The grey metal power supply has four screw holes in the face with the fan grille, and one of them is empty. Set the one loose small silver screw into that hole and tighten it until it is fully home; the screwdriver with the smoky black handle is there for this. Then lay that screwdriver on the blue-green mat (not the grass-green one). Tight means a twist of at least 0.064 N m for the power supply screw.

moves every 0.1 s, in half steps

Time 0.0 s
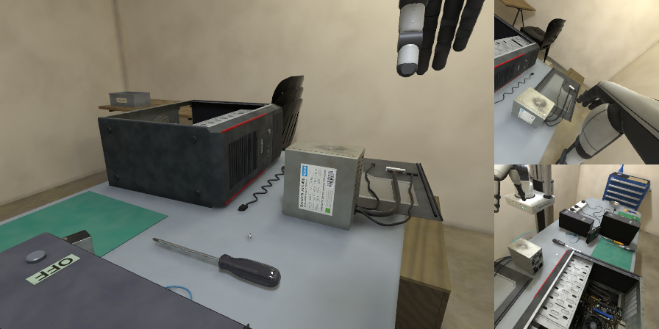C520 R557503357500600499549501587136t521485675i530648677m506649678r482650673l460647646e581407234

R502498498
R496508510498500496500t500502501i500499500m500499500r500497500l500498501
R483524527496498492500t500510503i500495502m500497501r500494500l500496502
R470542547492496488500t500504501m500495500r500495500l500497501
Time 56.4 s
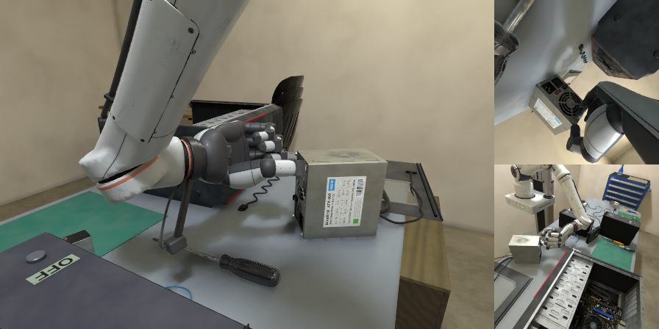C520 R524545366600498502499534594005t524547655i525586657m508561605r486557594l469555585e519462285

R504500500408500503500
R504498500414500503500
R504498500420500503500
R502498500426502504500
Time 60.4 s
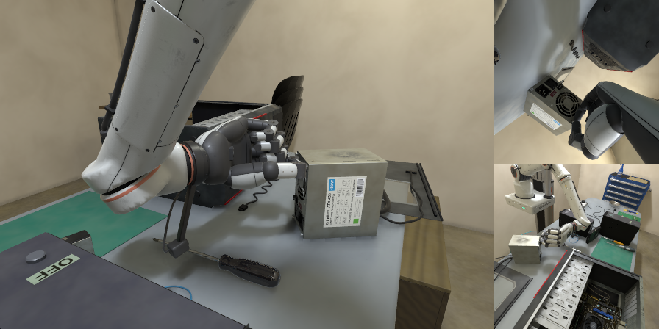C520 R525545367600502502498502600000t524555654i526576656m509563594r486559584l470557576e519463285

R500500496538498497500
hold
hold
R502498498500502498500t501502499
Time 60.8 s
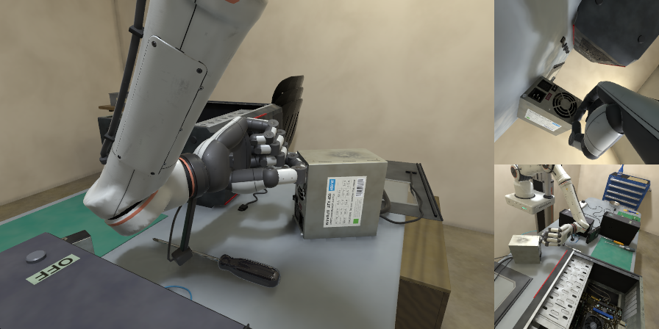C520 R525545367600500503497492600000t524555654i526576656m509563594r486559584l470557577e517466285

R502498498496500498500t500501500i500499500
R502498498458500499500t500499500i500501500
R502498500416500497500t500498500i500502500
R502498500402500499500t500497500i500502500
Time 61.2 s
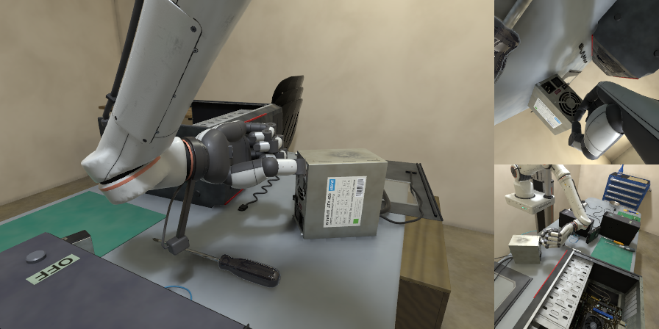C520 R525545367600498503498533594000t524554655i526577657m509563594r486559584l470557577e519462285

R502500500406500503500t500497500i500503500
R502498500414500503500t500495500i499507500m500500502r500499501l500500501
R502498500420502503500t501495500i499508500m500500503r500498504l501498503
R502500500424502502500m500500503r500498507l501498504
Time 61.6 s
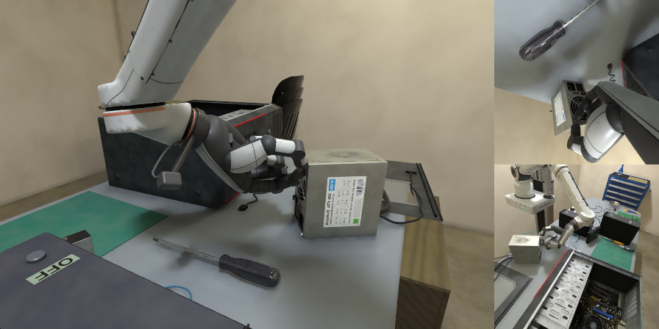C520 R525546367600499503500583555004t524548655i526585657m509563597r486558587l470556579e524460288

R502500500432500502500m500500503r500499506l501498504
R502498498438502502500m499499507r500500503
R502498498444502500500m499500503r500500503l500500503
R504500500446502498500m500500503
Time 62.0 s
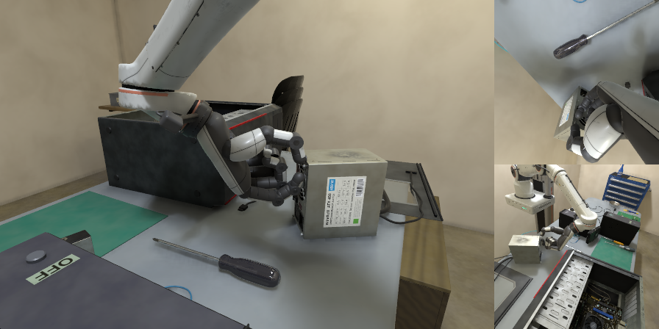C520 R525546367600500504499599511006t525547655i525587657m509562602r486557593l470555583e525469295

R504500498464502499500m500500503
R504500496486502500500m500500503l500501501
Rm500500502
hold
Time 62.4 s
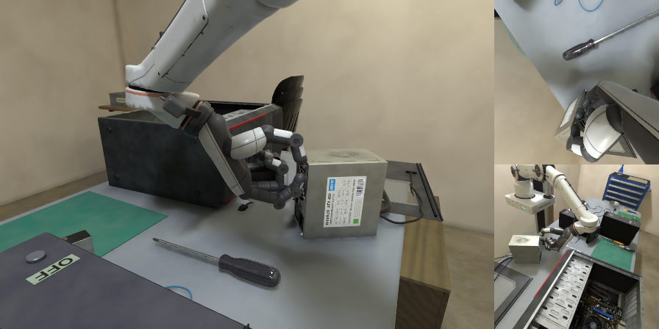C520 R525546367600500503500600500005t525547655i525587657m509562605r486557594l469556584e525476297

R502498498
hold
hold
R500498500502500500500t500504500i500495500
Rt500505500
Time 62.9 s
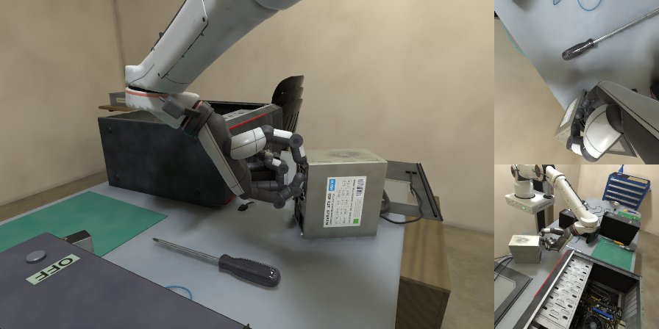C520 R525546367600500503500600500002t525549655i525584657m509562605r486557594l469556584e525476297

R500498500504500500500i501495500
Rt500503500i501495500
R502496498504500500500t500503500i501495500
R502496498508500498500t500503500i500495500
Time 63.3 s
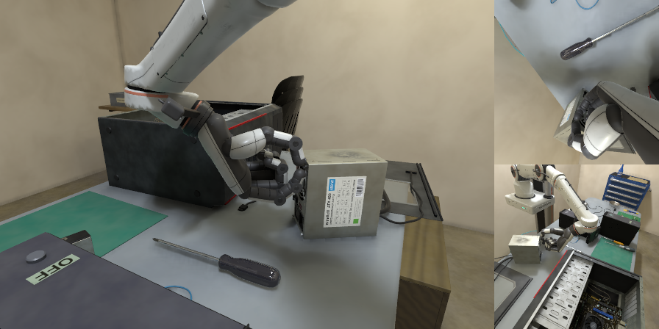C520 R525546367600500503500600503000t525554655i527578657m509562605r486557594l469556584e525475297

R502498498526500499500t500504500i500495500
R500498498548500502500t500504500
R502496496560498504500t500501499i500499499
R502498498566498502500t501503497i501497497m500500498r500501497l501500498
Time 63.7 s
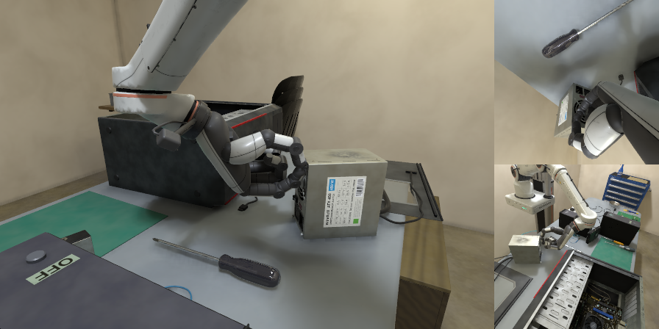C520 R525546367600499502500592539000t524555655i526576657m509562605r486557594l469556584e525465293

R502498498570500502500m500500495r500500496l501501496
R500498498574498502500t501504498i501496498r500500496
R500498496580498503500i500497499m500500495r500500496l500500496
R500498496588498501500
